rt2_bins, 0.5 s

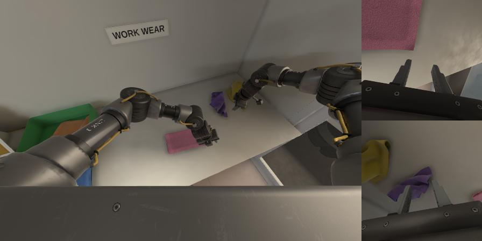R 646 -358 146, 25 0 -97, -91 34 -24, 45. L 414 -181 86, 11 -43 -89, 11 -89 44, 45. Base. Head 0 56. Camera 122 -1 746, 56 0 -83, 0 -100 0

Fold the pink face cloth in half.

0 128 128 128 128 128 128 152 162 212 134 196 145 138 151 128 128 128 128 128
